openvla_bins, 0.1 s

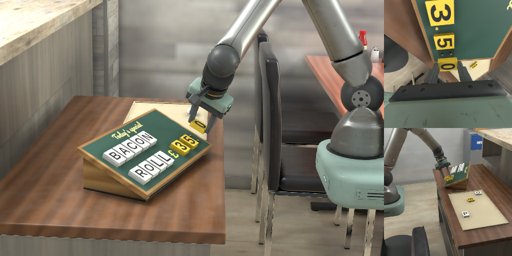R 23 -13 1711, -23 67 70, -83 -52 22, 43. Camera 590, 3 -95 -30

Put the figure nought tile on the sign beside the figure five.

127 130 129 127 128 128 80
